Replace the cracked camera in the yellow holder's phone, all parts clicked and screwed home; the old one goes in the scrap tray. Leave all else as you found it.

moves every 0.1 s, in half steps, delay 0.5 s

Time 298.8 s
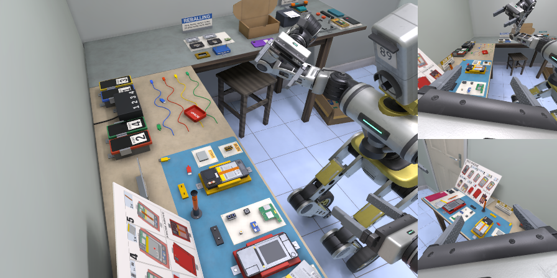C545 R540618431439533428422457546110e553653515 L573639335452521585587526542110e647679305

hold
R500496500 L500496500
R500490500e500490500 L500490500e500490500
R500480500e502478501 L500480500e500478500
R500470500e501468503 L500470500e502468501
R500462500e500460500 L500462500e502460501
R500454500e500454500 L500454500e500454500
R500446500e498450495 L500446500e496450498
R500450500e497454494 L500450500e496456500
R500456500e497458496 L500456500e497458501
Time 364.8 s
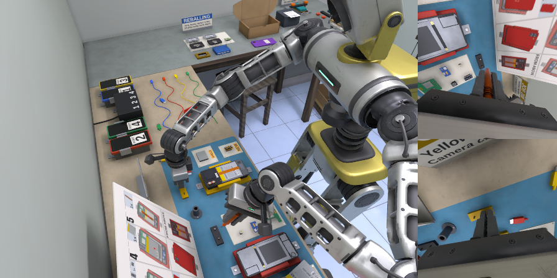C545 R468701392500600500474500597003e510640450 L506675344455589503412455511014e579632289

R500496500
R500488500
R500472500
R502452501
R526452502
R562468503
R589486503e513534540
R599496504e518540534
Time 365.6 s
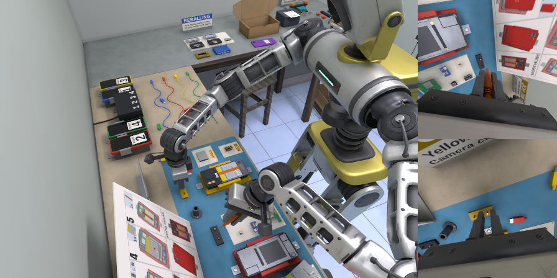C545 R468700392500600500474500597014e510640450 L506675344455589503412455511014e579632289

R599502504
R590504504
R572504504
R548504503
R525502500e500498504
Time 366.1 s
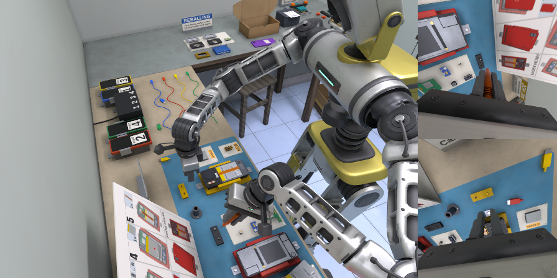C545 R479691393500600500474500597014e510641458 L506675344455589503412455511014e579632289

hold
R502500501
hold
hold
hold
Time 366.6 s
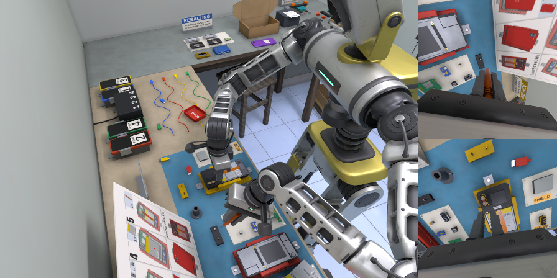C545 R501691394500600500475500597014e514649464 L506675344455589503412455511014e579632289

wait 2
R500512500
R500522500
R500524500
R500522500
R501516498
R500510500
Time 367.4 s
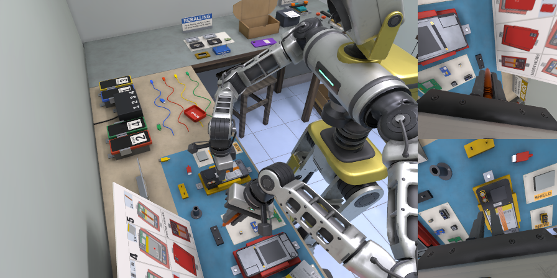C545 R502691394500600500474500597014e514648464 L506675344455589503412455511014e579632289

hold
hold
hold
R500502500500500500497
hold
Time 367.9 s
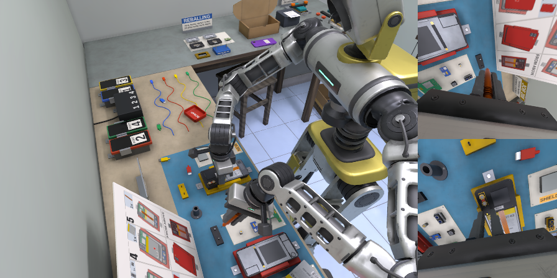C545 R502697394500600500474500597014e515650464 L506675344455589503412455511014e579632289

hold
R500502500500500500497
hold
R500502500500500500497
hold
hold
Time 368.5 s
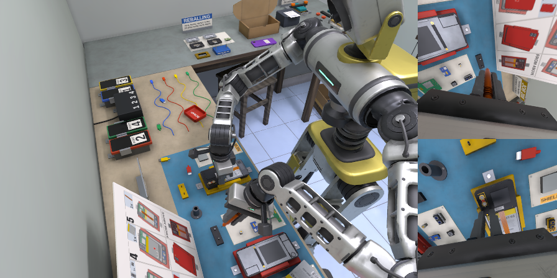C545 R502697394500600500474500597011e515650464 L506675344455589503412455511014e579632289

hold
hold
R500502500500500500509
hold
hold
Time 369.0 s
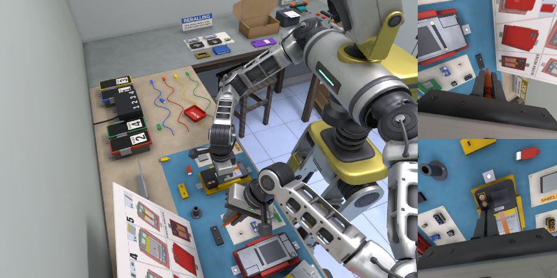C545 R502697394500600500474500597003e515650464 L506675344455589503412455511014e579632289

hold
hold
R500500500500470500500
R500500500500442500500
R500500500500432500500
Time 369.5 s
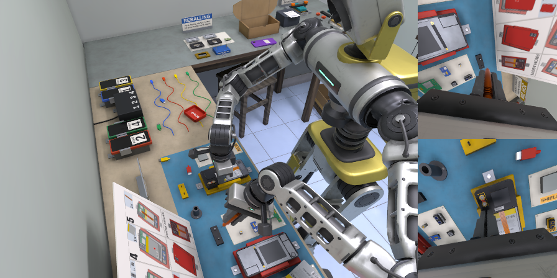C545 R502697394500600500474500597003e515650464 L506675344455589503412455511014e579632289

R500500500500432500500
R500498500500434500500
R500498500500440500500
R500498500500462500500
R500496500
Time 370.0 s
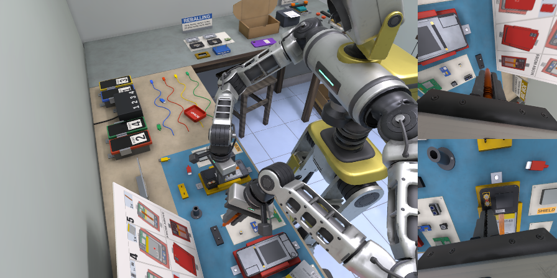C545 R502697394500600500449500586003e514648465 L506675344455589503412455511014e579632289

R500490500
R498484499500502500500
R488480496500508500500
R479480493500516500500
R464488490500526500500
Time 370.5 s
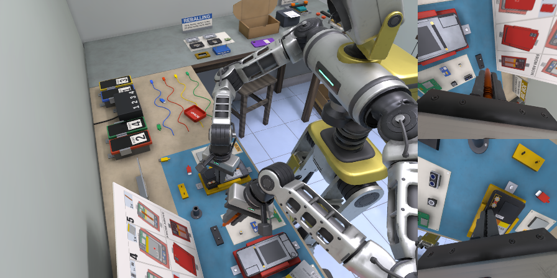C545 R502697394500600500414500551003e511644465 L506675344455589503412455511014e579632289

R453498487500532500500
R449502485500536500500
R449504485499536502500
R447504484499536502500
R447502484500536500500
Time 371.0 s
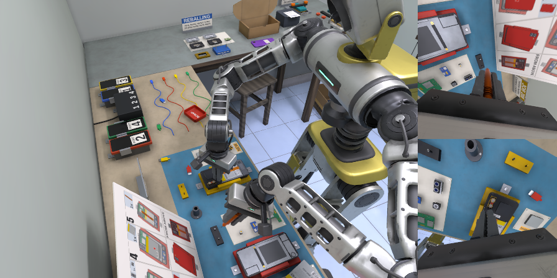C545 R498693393500600500419500559003e510642464 L506675344455589503412455511014e579632289

R449502485500536500500
R449504485499536502500
R451506486499536502500
R455508488500534500500
R471522491500520500500
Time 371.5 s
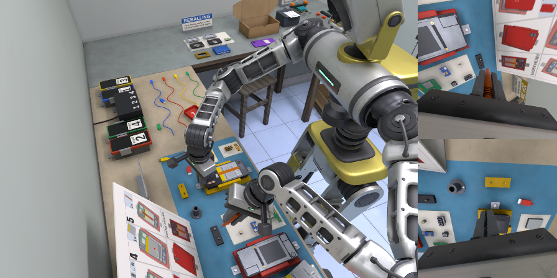C545 R484693389500600500444500583003e509640457 L506675344455589503412455511014e579632289

R488532498501506503500
R497528501
R500518500500500500500
hold
hold
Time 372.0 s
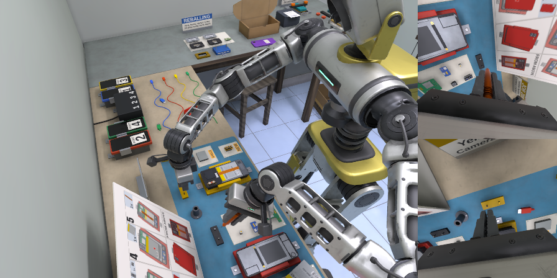C545 R471695385501600500473500596003e509636447 L506675344455589503412455511014e579632289

R500500500
hold
hold
hold
hold
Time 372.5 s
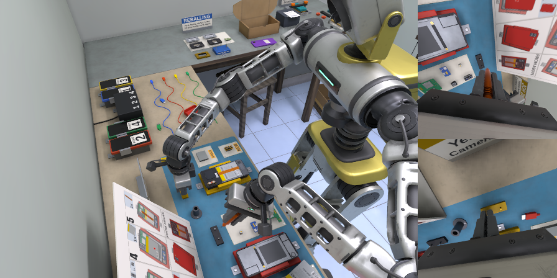C545 R470700385500600500474500597003e511637444 L506675344455589503412455511014e579632289

R501502498500500500508
R501504498
R500506500
hold
R500502500
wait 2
R500502500500500500511
hold
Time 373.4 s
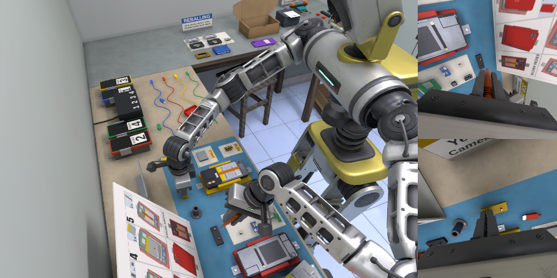C545 R470701385500600500474500597003e511637444 L506675344455589503412455511014e579632289

R500500500
hold
hold
hold
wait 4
R500494500
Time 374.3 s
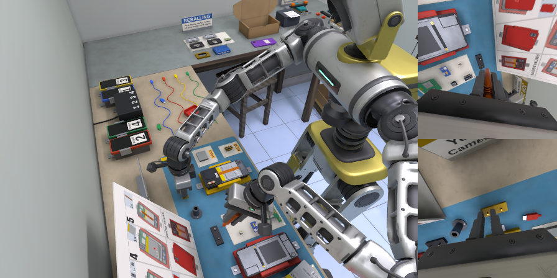C545 R470702385500600500474500597014e511638444 L506675344455589503412455511014e579632289

R500486500500498500500
R500478500500488500500
R500474500500476500500
R502472501500468500500
R502470501500464500500
R504474505500462500530e493496510
R508480506500462500500e496502516
R513486509500464500500
R519490512500464500500
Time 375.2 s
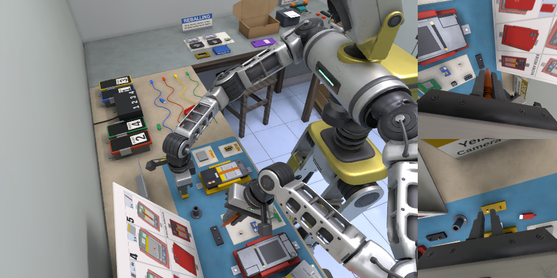C545 R470697385500600500465500594014e510636445 L506675344455589503412455511014e579632289

R522496514501464498500
R525500517501464498500
R526500520500464500500
R527500518500464500500
R525500517500464500500
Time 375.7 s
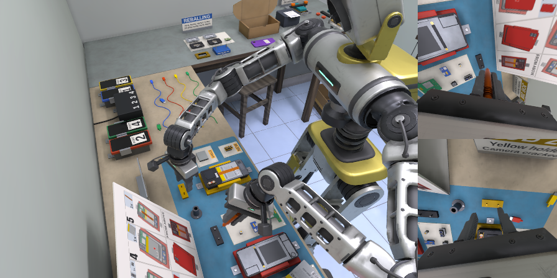C545 R472691386499600500435500576044e508635449 L506675344455589503412455511014e579632289

R525500517501464498500
R525500517501464498500
R525500517500464500500
R525500517500464500500
R525500517500462500500
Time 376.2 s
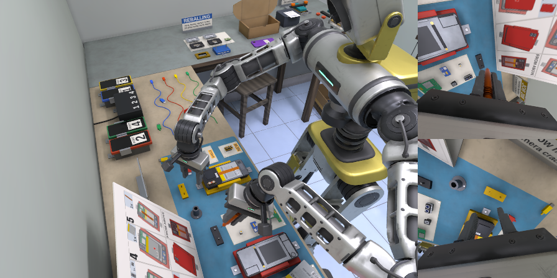C545 R479690391499600500413499549044e507636457 L506675344455589503412455511014e579632289

R525500517500462500500
R525502517501464498500
R520506513501464498500
R513514509500464500500
R506520505500466500500
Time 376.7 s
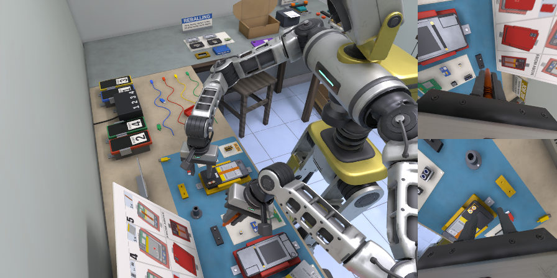C545 R486690396500600500401499516044e507636465 L506675344455589503412455511014e579632289

R503524504501470498500
R500522500500478500500
R501518498
R500512500
hold
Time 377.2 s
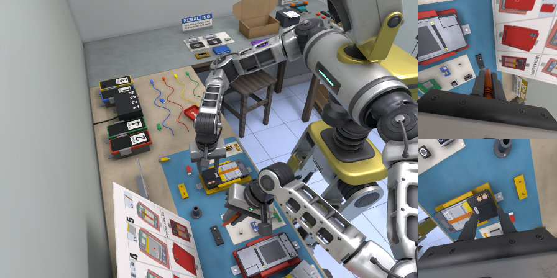C545 R492692399499600500402499480044e507636470 L506675344455589503412455511014e579632289

hold
R500500500500500500460
R500500500500500500460
R500500500500500500470
hold
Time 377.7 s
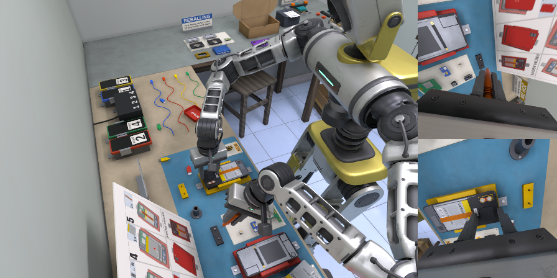C545 R492697400500600500407500464044e508637470 L506675344455589503412455511014e579632289

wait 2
R500494500
R500486500
R500480500
R500480500
R500474500
R498470508
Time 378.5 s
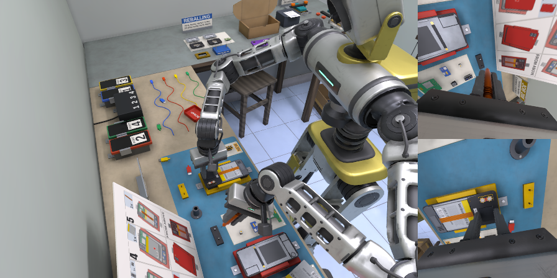C545 R492697400500600500407500464028e508637470 L506675344455589503412455511014e579632289

R490480533
R481494562
R475504586
R473510594
R473514590
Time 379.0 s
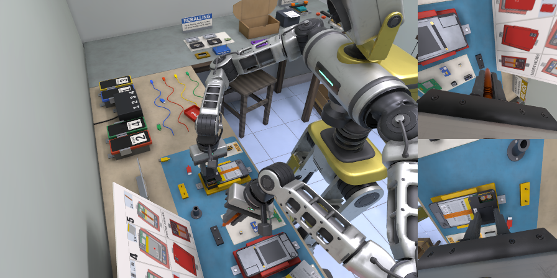C545 R492692400500600500407500464028e507635471 L506675344455589503412455511014e579632289

R478520577501500498500
R486534549
R493546521
R499542506
R500530500
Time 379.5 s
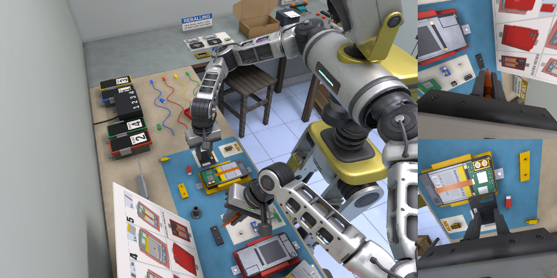C545 R487690418499600500407499464028e509633486 L506675344455589503412455511014e579632289

R500520500
R500512500
hold
hold
R500500500
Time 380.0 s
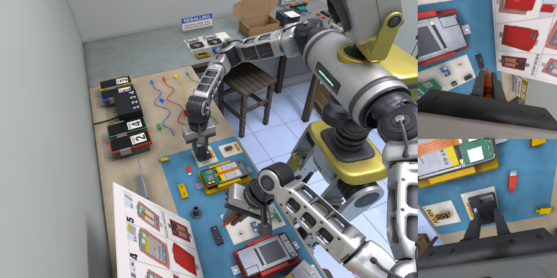C545 R484700429500600500407500464028e513634494 L506675344455589503412455511014e579632289

hold
R500500500500500500515
hold
hold
hold
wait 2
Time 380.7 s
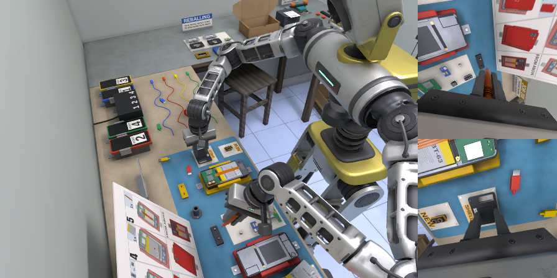C545 R484703429500600500407500464028e513636494 L506675344455589503412455511014e579632289

R500498500
R500490500499502502500
R500480500497504501500
R498470499495516502500
R499462497491528504500
R500458496489534503500
R501462489489534503486
R504472484491534504500
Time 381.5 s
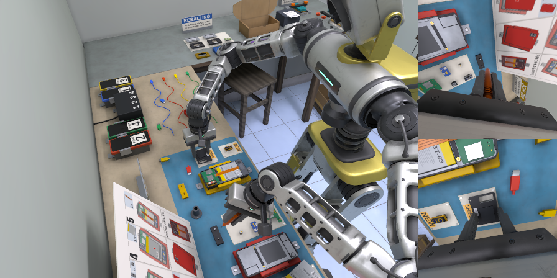C545 R484702429500600500406500465043e513635494 L506675344455589503412455511014e579632289

R508480477490534506500e506512501
R512488468488534505500
R513496462489534503500
R513498457489534503500
R515500458488534505500
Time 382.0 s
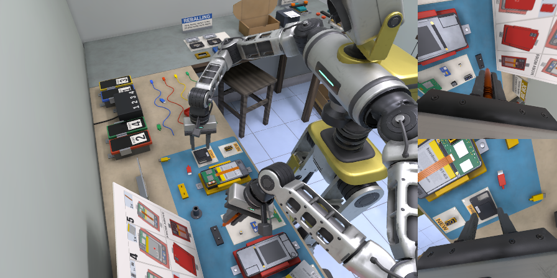C545 R484692428496600493401495489038e514633498 L506675344455589503412455511014e579632289

R517500459488534505500
R515500458490534506500
R515500458491534504500
R515500458489534503500
R514500460488534505500
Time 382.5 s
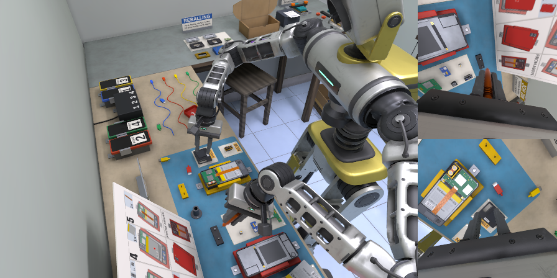C545 R487689419488598485403491522029e515637496 L506675344455589503412455511014e579632289

R516500461488534505500
R517500459489534503500
R515500458491534504500
R514502460490534506500
R512504464488534505500
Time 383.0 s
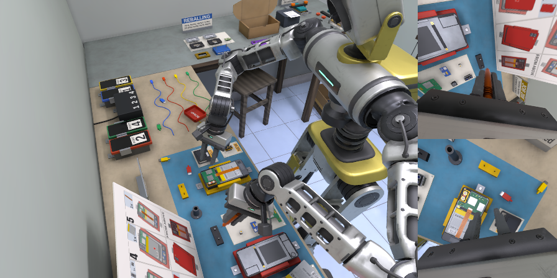C545 R491689407478596481416491553029e515643489 L506675344455589503412455511014e579632289

R503512472489534503500
R494520481491534504500
R488526489491528504500e505508487
R488526494494522503500e496496495
R488520496496512503500e495496497
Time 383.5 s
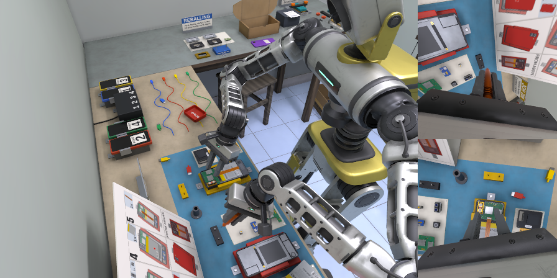C545 R495689396467592481438494578029e516650478 L506675344455589503412455511014e579632289

R493514496
R496508498
R500502500
hold
R500500500500500500470
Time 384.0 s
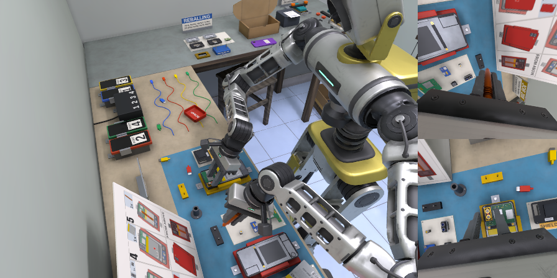C545 R493694391458589484463499593029e518653472 L506675344455589503412455511014e579632289

hold
R500500500
hold
hold
hold
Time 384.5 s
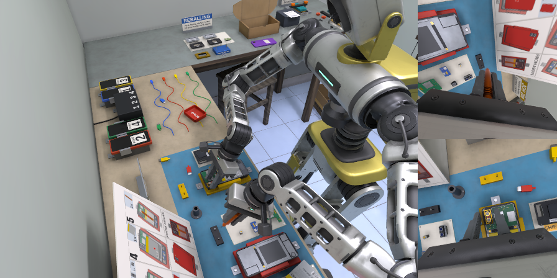C545 R493696391458589484464500593029e518653472 L506675344455589503412455511014e579632289

R500492500
R500486500
R500484500
R500482500
R500474500
R499468502
R498464512
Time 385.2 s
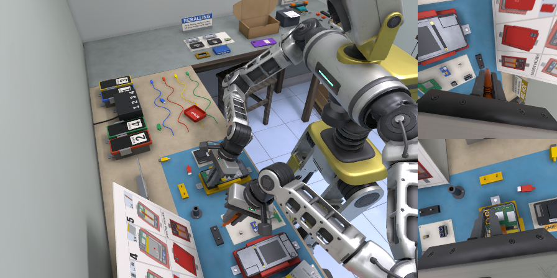C545 R492696391457589484464500593010e518653472 L506675344455589503412455511014e579632289

R494464529500502500500e483472525
R488478557500506500500e485464555
R483494584500508500500
R480500598500506500500
R480500603501506498500
